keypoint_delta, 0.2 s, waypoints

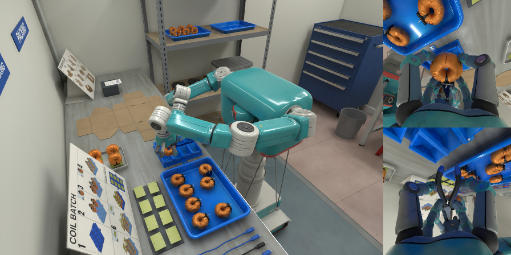R -99 659 843, -20 71 -68, 52 -51 -69, 41, tips 0 -33 122, 38 0 122, 0 22 121, -19 0 121. L -113 653 762, 3 94 34, -75 25 -61, 56, tips 0 35 123, 36 0 123, 0 -34 123, -33 0 123. Base. Camera 1604, -1 58 81, 100 2 0

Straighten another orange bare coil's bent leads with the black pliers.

R512506493507492490491507511t499510497i478514494m490468478r536507468 L500499500512497509489504491t500481493i472501489m504526490r523501492 B500500500
